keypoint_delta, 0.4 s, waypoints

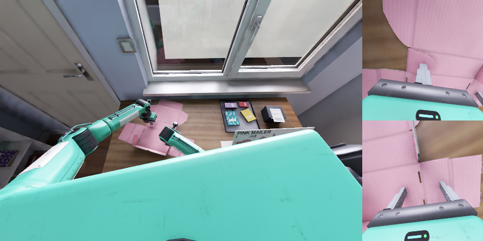R -67 849 317, 5 98 17, 96 0 -27, 90. L -221 840 460, 7 100 -2, 96 -7 -28, 0. Base. Head -12 60. Camera 865, 0 87 50, 100 0 0

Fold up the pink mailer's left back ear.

R500515500504499498495499501 L476450502536496480474504515 B500500500
